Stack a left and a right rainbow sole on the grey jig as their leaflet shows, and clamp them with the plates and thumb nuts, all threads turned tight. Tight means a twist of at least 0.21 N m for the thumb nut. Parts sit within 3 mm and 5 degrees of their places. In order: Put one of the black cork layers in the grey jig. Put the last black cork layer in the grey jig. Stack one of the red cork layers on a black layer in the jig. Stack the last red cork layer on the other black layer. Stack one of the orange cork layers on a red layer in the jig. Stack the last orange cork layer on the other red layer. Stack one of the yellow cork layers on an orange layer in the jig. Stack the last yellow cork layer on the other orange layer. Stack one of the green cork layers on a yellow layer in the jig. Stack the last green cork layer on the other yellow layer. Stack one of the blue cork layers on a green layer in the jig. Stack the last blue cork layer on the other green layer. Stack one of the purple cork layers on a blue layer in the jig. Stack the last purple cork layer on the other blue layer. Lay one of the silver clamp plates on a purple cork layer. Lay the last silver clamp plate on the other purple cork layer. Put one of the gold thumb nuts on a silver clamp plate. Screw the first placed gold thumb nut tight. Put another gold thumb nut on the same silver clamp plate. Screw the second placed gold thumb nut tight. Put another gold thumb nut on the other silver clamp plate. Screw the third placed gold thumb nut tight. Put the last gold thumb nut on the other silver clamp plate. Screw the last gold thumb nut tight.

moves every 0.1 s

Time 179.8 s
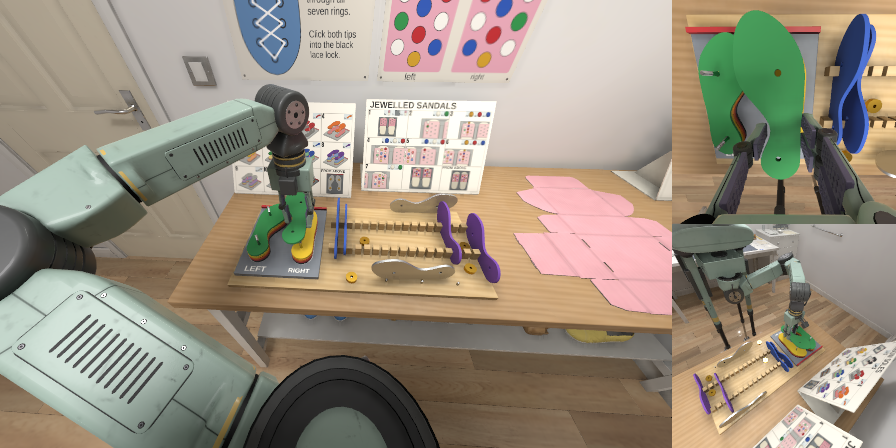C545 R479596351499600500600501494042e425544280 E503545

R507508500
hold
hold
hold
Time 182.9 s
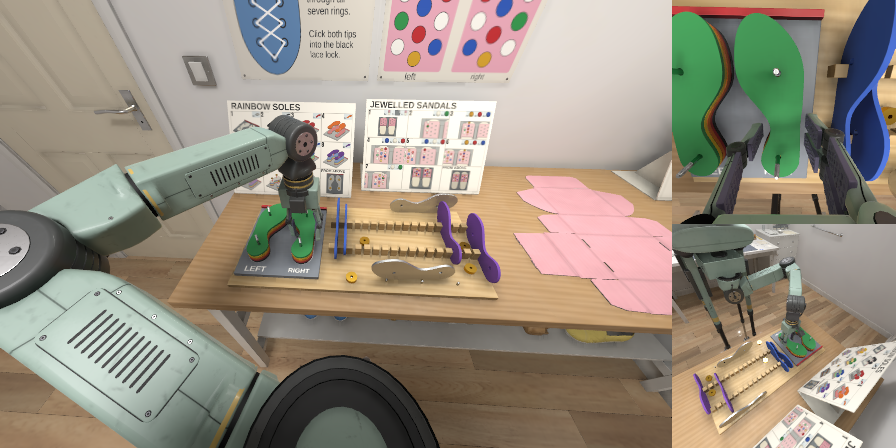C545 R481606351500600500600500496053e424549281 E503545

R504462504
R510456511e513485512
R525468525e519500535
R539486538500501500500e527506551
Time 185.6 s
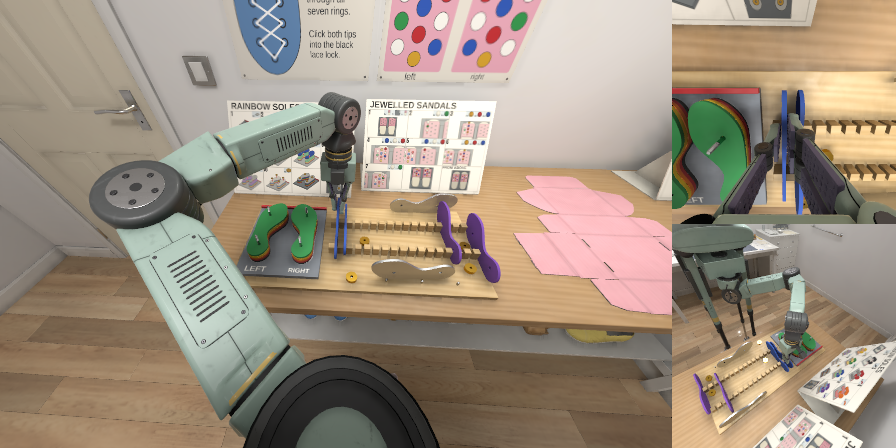C545 R502604372500600500600500494006e440550307 E503545

hold
hold
hold
hold
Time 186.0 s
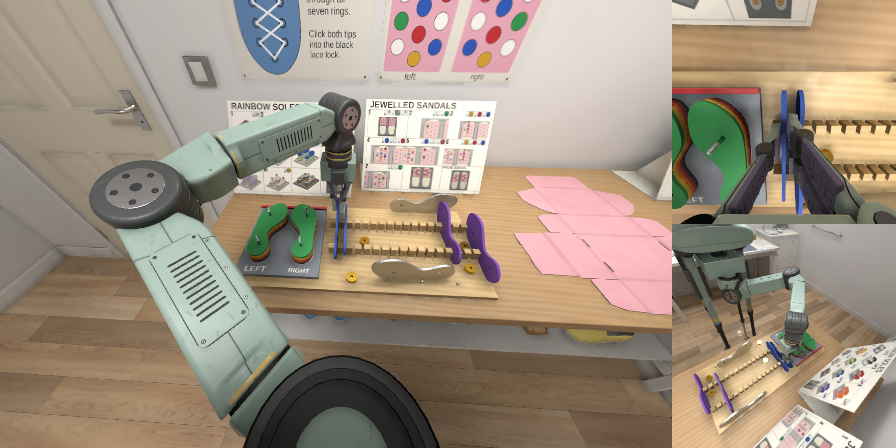C545 R502604372500600500600500494005e440550307 E503545

hold
R500488500
R500475500
R500460500
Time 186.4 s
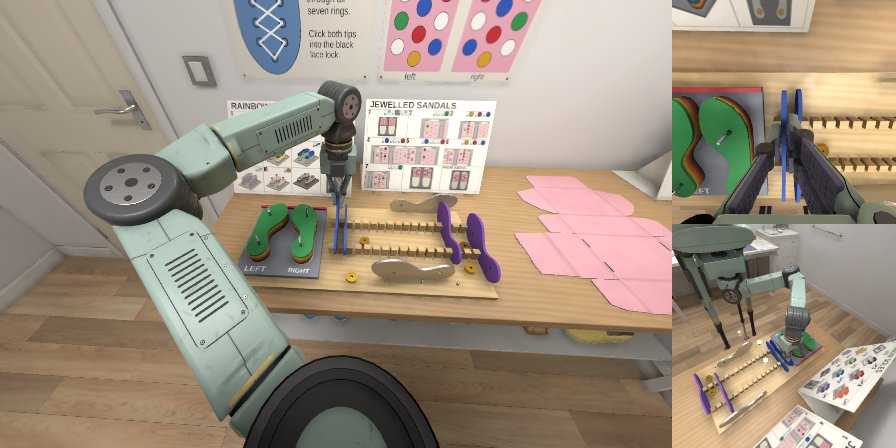C545 R502599372500600500600500494005e441548306 E503545

R500453500
R500459500
R500471500
R500487500
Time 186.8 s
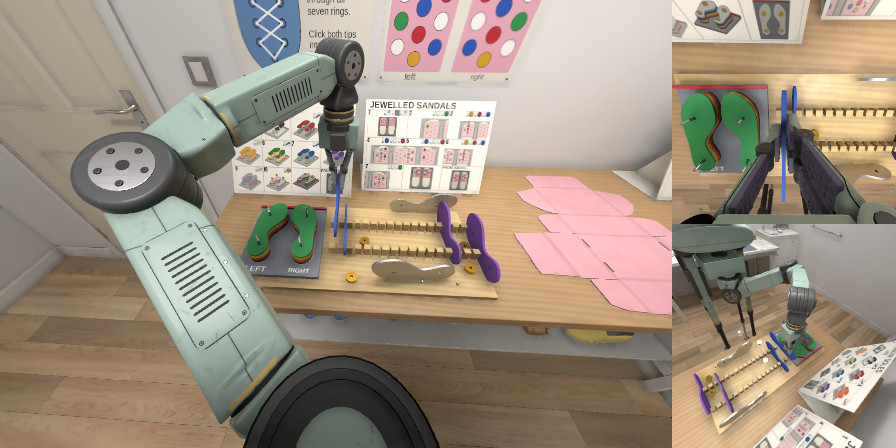C545 R502582372500600500600500494005e445541305 E503545

hold
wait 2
R500499500
R498497500
R489497500500500501500
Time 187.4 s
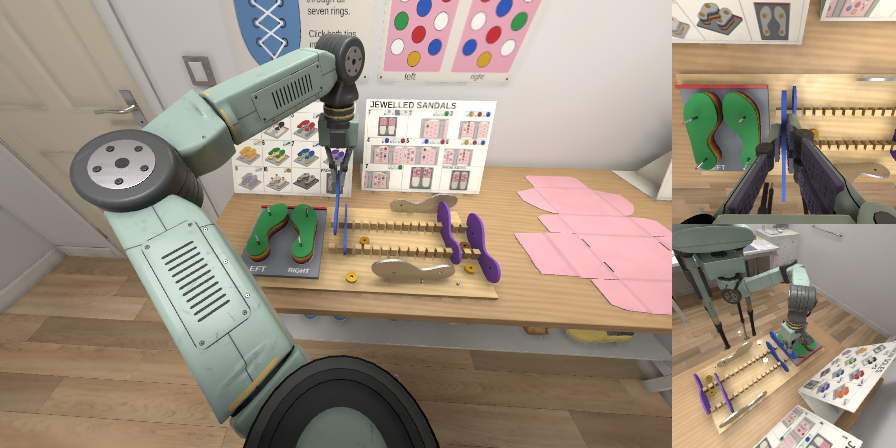C545 R502581372500600500600500494005e445540305 E503545

R478499500500500502500
R462500500500499503500
R449500499500499504500
R442500499500500505500
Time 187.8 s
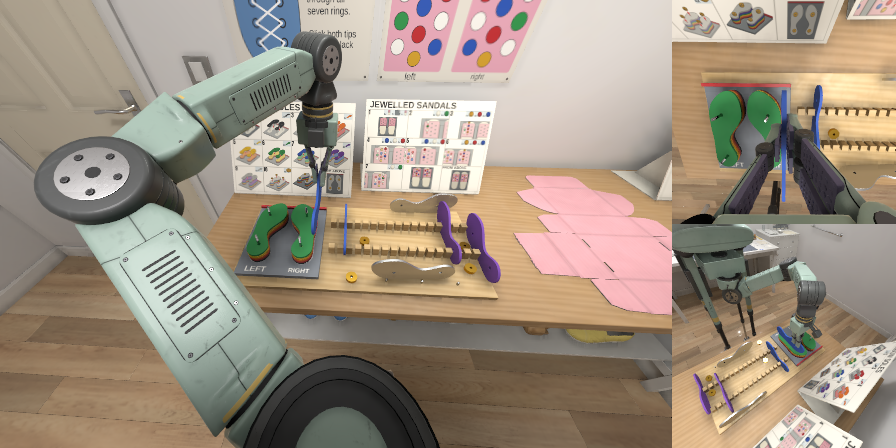C545 R487581372496600500600504495005e440540300 E503545

R439500499500500506500
R437500499500500506500
R436500499500500506500
R437500499500500506500
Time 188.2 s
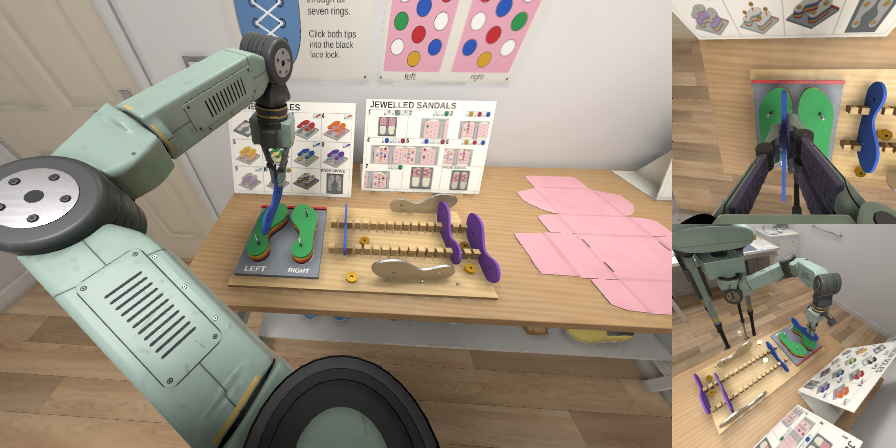C545 R460581372488599500599512495005e433541291 E503545

R438500499500500506500
R437500499500500506500
R436500499501500506500
R438502499501500506500
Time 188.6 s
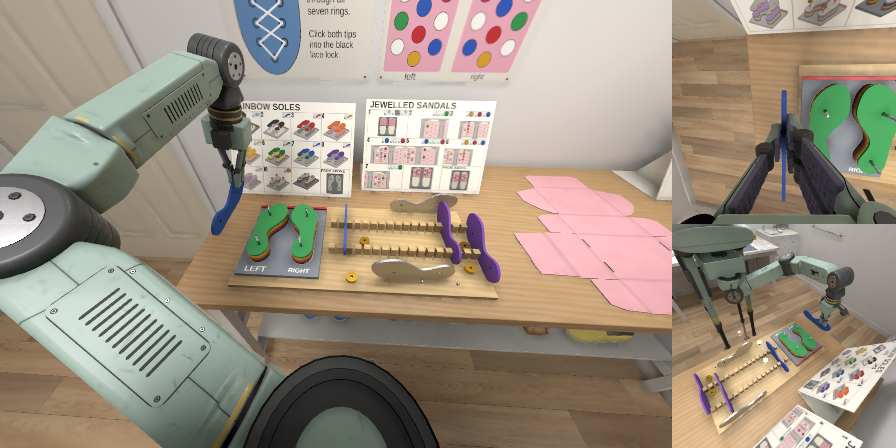C545 R434581371481598501598519495005e429542285 E503545

R442508499500500506500
R459525500500500505500
R479541500
R491550500501500502500
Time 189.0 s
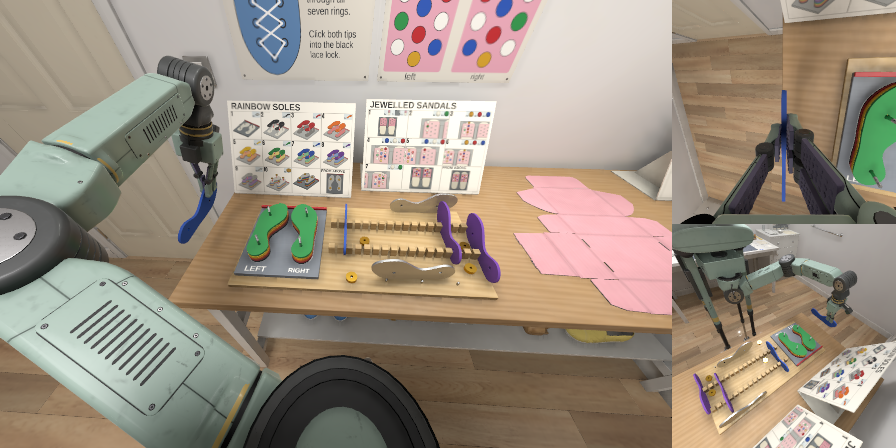C545 R415591371475597500597525495005e425547282 E503545

R498548500e489525496
R501536500
R501525500500500499530
R501512500
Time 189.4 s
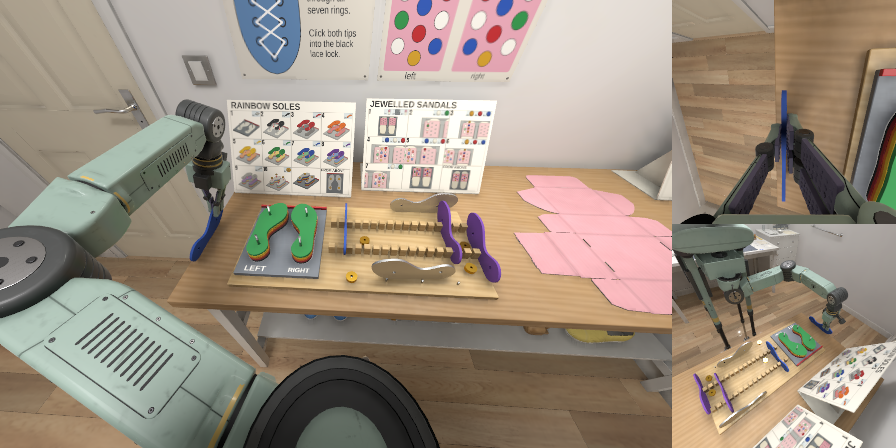C545 R415606371474597501596526495006e422554281 E503545

R501504500500500500500
R500500500
hold
hold
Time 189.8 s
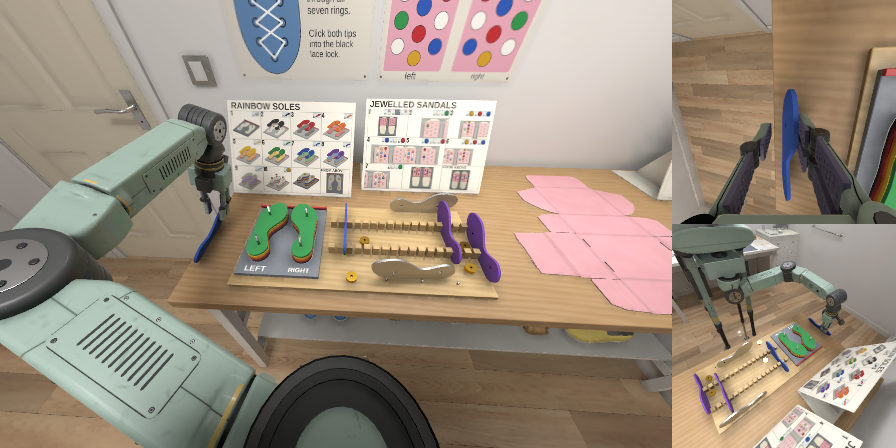C545 R415607371474597501596526495036e421555281 E503545

R501501500500500499528
R505507500500500495500
R510515500499500490500
R513520500499500487500
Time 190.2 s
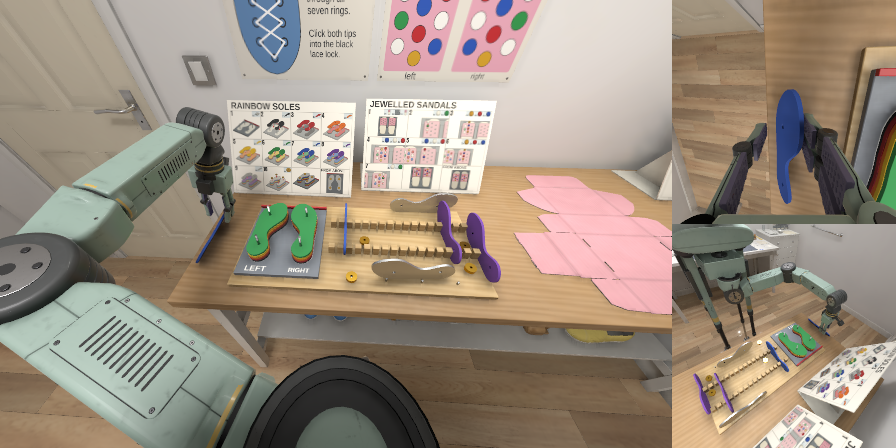C545 R417610371481598501598519495047e421558281 E503545

R515522498499500485500
R508517488500498487500
R499510478500496491500
R490503468500494496500
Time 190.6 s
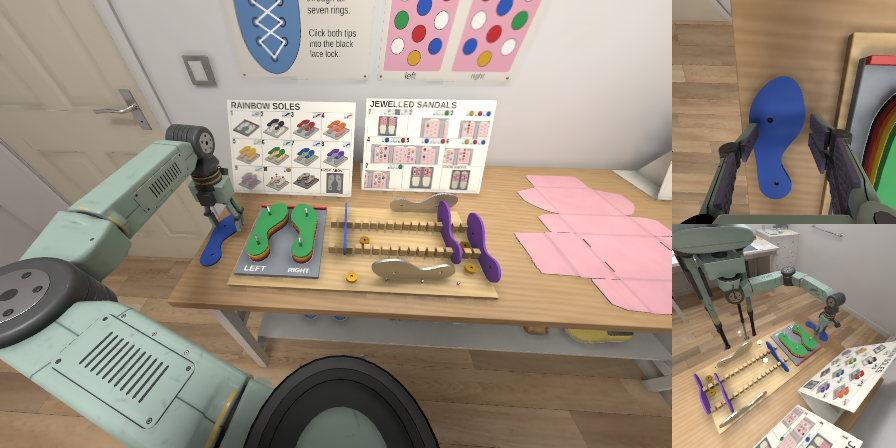C545 R420618366499600500600501498063e418564276 E503545

R486498464500493498500
R487497469500494499500
R491498478500496500500
R496499489499498500500
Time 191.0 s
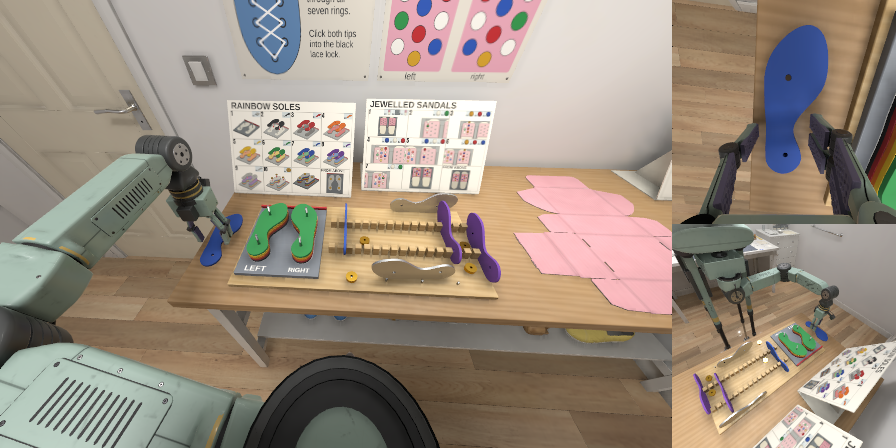C545 R415617354500600500600500506063e414564263 E503545

R499500496499499500500
R500500500
hold
hold
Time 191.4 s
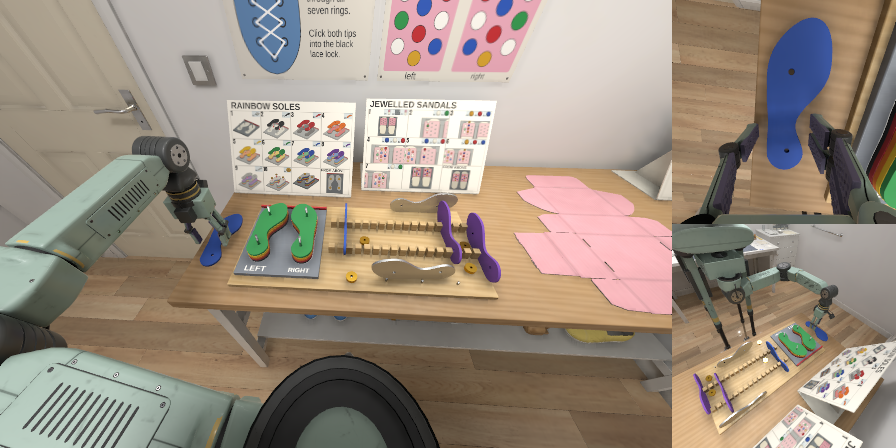C545 R415617353500600500600500507063e414564263 E503545

hold
R500505500500502500500
R500509500500504500500
R500510500
R500508501
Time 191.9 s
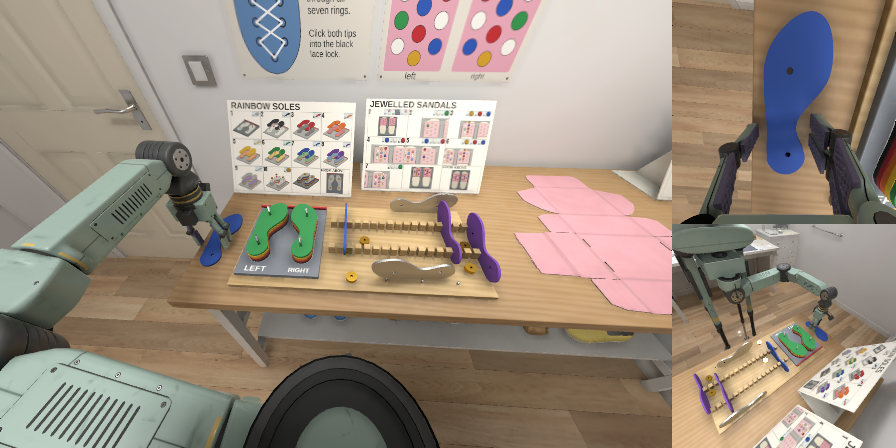C545 R415620353500600500600500503063e414565263 E503545

R500505500
hold
hold
R500500500500501500460
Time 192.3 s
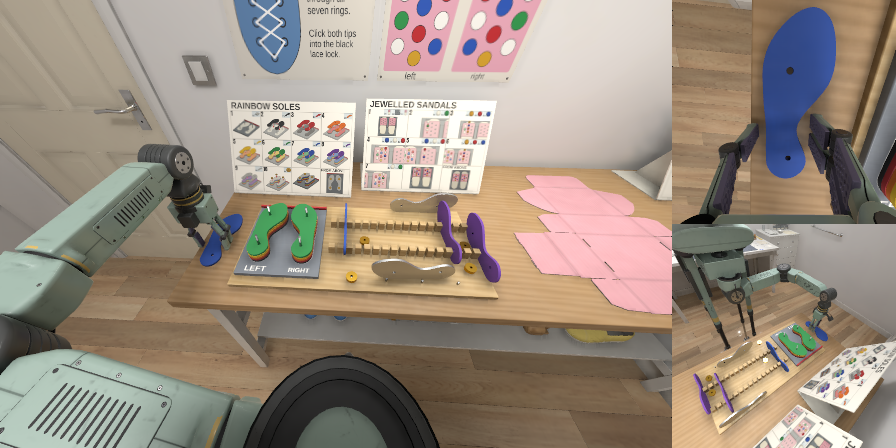C545 R415621353500600500600500503064e414566263 E503545

R500500500500501500460
R500500500500500500460
R500500500500500500460
R500500500500500500460
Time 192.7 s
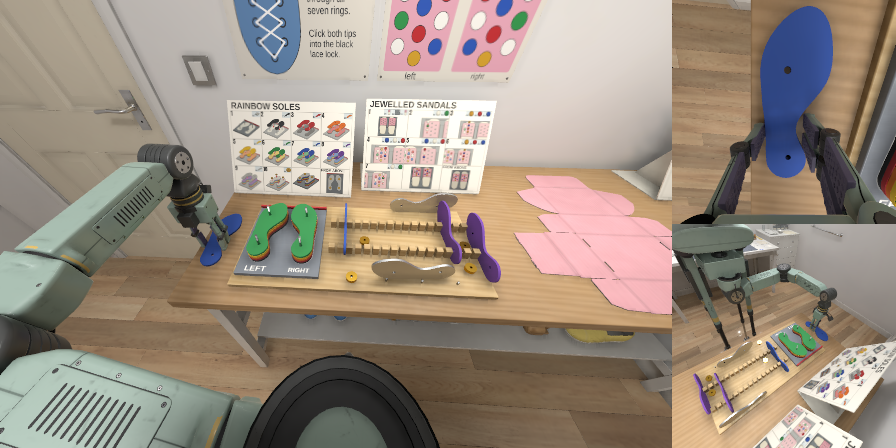C545 R415621353500600500600500503047e414566263 E503545

R500501500500500500490
R500501500500500500490
R500501500500500500490
hold
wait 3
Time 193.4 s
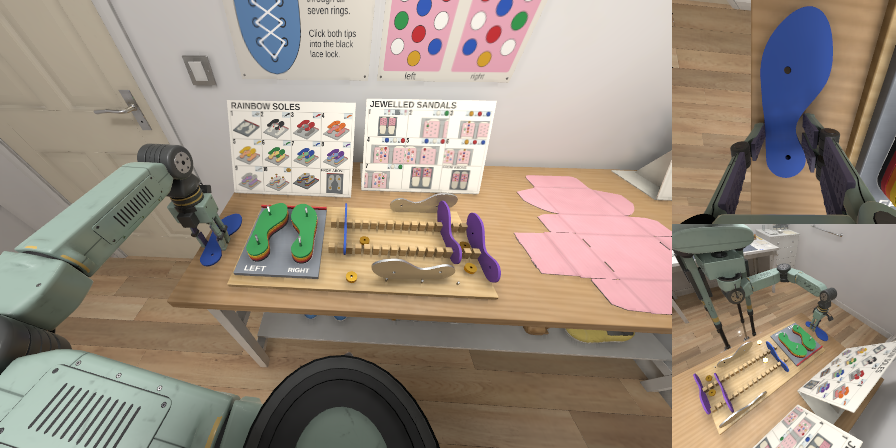C545 R415621353500600500600500503046e414566263 E503545

R500490500
R500478500
R500461501
R503450500
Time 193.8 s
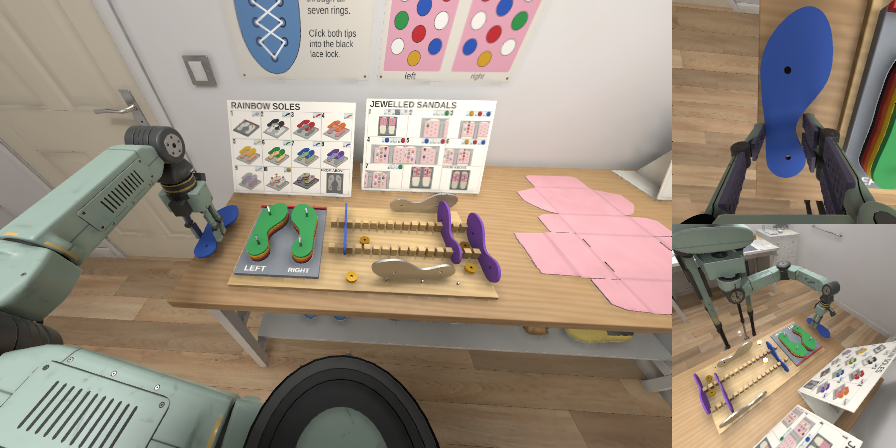C545 R415609353500600500600500503046e415561263 E503545

R516451500500501500500
R531460500500502500500
R547476500500503500500
R556492499500504500500
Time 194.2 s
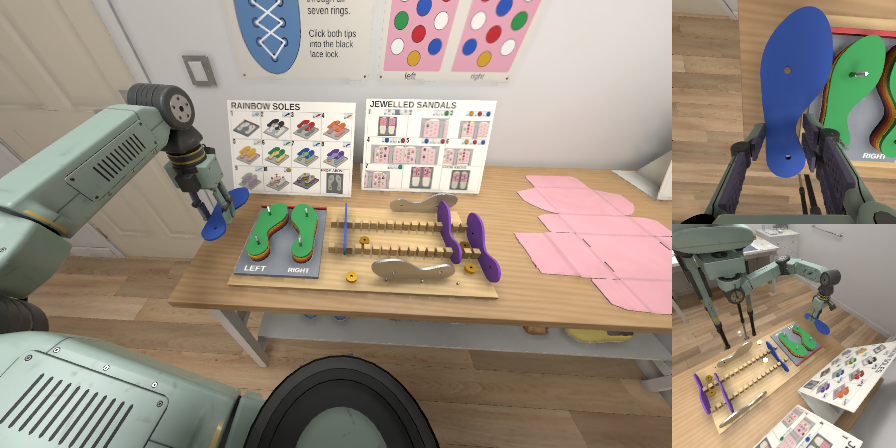C545 R430595353500600500600500499046e417552264 E503545

R558500499499504500500
R554502500499503499500
R539506500500502499500
R521509500500502499500
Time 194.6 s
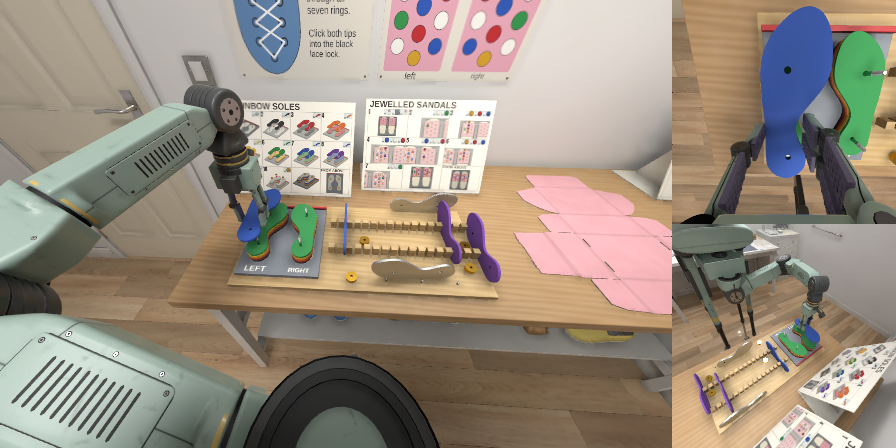C545 R449596352499600500600501495046e419550269 E503545

R508508500
hold
hold
hold
R500504499
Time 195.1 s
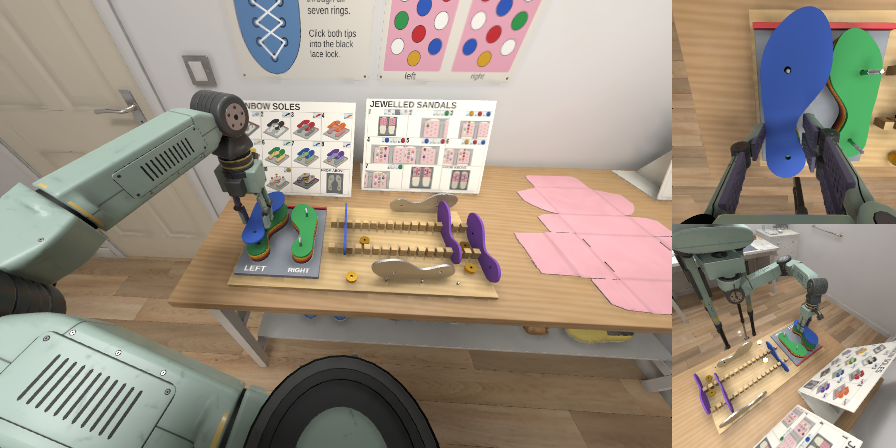C545 R451598352500600500600500494046e419551269 E503545

R500508499501501500500
R500511499
R500512499e497509500
R500512500
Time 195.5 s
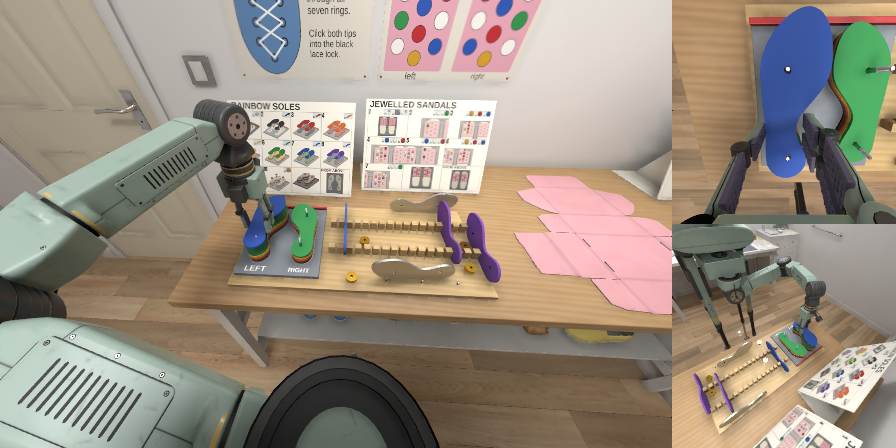C545 R451602352500600501600500493046e418554268 E503545

R500511500
R500506500
hold
hold
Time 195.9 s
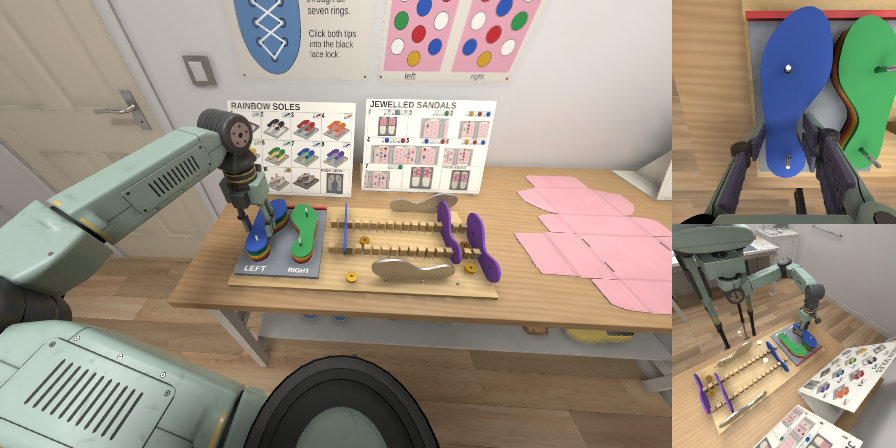C545 R451605352500600501600500494046e417555269 E503545

R500505500
R500510500
R500508500
hold
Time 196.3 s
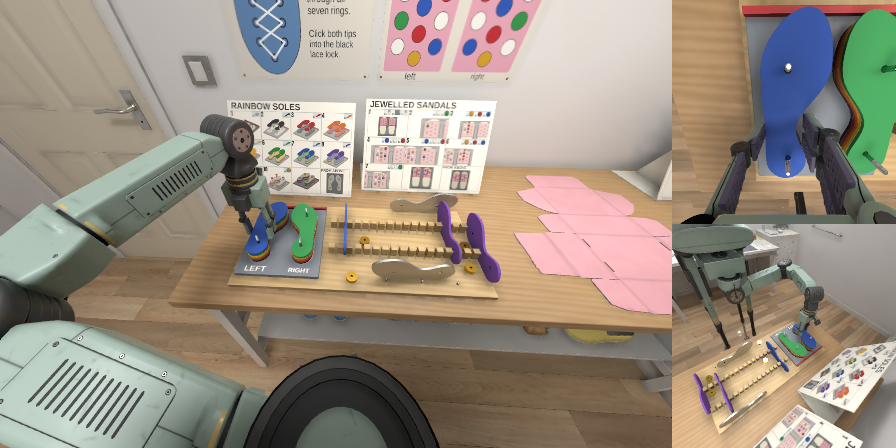C545 R451607352500600500600500493046e417556269 E503545

hold
R499501500500500500510
hold
R500501500
